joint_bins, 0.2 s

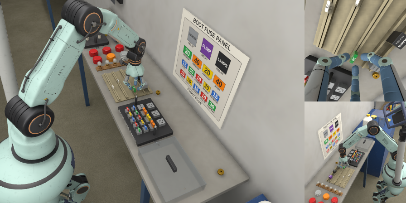R joints -24 30 97 -5 45 28, 464 212 934, 1 0 -100, 100 -1 1, 30, tips 0 -23 147, 20 12 146, -20 12 146. Torso joints 278. Base. Camera 61 -675 1753, 37 63 -69, 89 -44 7

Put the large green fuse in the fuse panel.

128 131 129 128 125 128 55 128 128 128 128 128 128 128 128 128 128 128 128 128
